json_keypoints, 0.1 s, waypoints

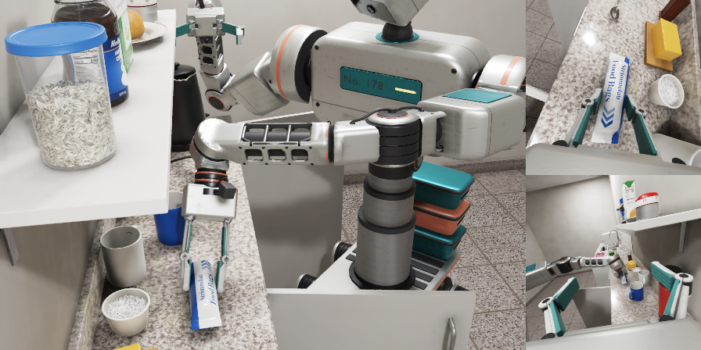R 341 -356 359, 73 68 -7, 68 -73 2, 144. L 725 -41 36, 52 28 -81, 71 -66 22, 49. Camera 1307 580 711, -69 -55 -47, -61 79 -3
{"right": {"points": [252.6, -436.9, 367.1, 284.9, -295.6, 356.7, 396.3, -415.9, 360.7]}, "left": {"points": [662.7, -75.1, 133.1, 749.4, -63.9, 43.9, 700.0, -18.1, 28.5]}}

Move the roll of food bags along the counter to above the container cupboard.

{"right": {"points": [252.7, -436.9, 367.1, 285.0, -295.6, 356.7, 396.4, -415.9, 360.7]}, "left": {"points": [662.8, -74.8, 140.2, 746.3, -60.9, 49.9, 703.1, -20.8, 36.4]}}
